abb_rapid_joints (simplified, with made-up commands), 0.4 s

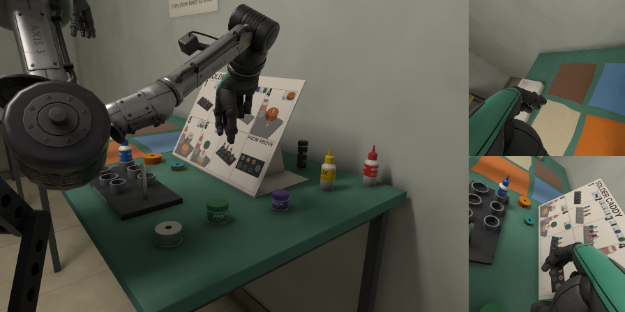R joints -34 14 66 127 72 -92 -46, 188 -477 172, 0 2 -100, 96 26 0, 49, tips 15 16 124, 23 80 125, 6 80 125, -10 40 65, -21 39 59. L joints 65 -10 -28 73 5 -101 30, 596 -20 379, 0 0 -100, -100 0 0, 96, tips 15 12 123, 21 -106 124, 4 -106 125, -13 -107 122, -28 -104 102. Torso joints 374. Base. Camera -471 -507 334, 95 2 -30, 3 -100 0
T_ROB_R: MoveAbsJ [-33.8,13.5,66.0,127.2,72.1,-92.2,-46.2], v10, fine, tool0;
T_ROB_R: g_MoveTo 48.6;
T_ROB_R: Set_thumb [15.3,16.2,124.0];
T_ROB_R: Set_index [23.4,79.9,125.1];
T_ROB_R: Set_middle [6.2,79.7,124.6];
T_ROB_R: Set_ring [-9.7,40.3,65.3];
T_ROB_R: Set_little [-21.5,39.3,58.6];
T_ROB_L: MoveAbsJ [65.1,-9.6,-28.3,73.1,4.8,-100.8,30.3], v10, fine, tool0;
T_ROB_L: g_MoveTo 96.0;
T_ROB_L: Set_thumb [15.1,12.0,123.1];
T_ROB_L: Set_index [21.1,-105.7,124.2];
T_ROB_L: Set_middle [4.0,-106.2,125.3];
T_ROB_L: Set_ring [-12.6,-106.9,121.5];
T_ROB_L: Set_little [-28.1,-104.4,102.2];
Set_torso [373.8];
Set_base [0.0,0.0,0.0];

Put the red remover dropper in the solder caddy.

T_ROB_R: MoveAbsJ [-33.6,13.3,73.5,122.3,71.4,-91.5,-39.8], v150, fine, tool0;
T_ROB_R: g_MoveTo 54.2;
T_ROB_R: Set_thumb [15.2,12.3,124.5];
T_ROB_R: Set_index [23.4,80.8,125.1];
T_ROB_R: Set_middle [6.0,82.0,125.1];
T_ROB_R: Set_ring [-9.7,39.9,66.4];
T_ROB_R: Set_little [-20.6,39.3,59.7];
Set_base [-0.1,-0.1,0.0];
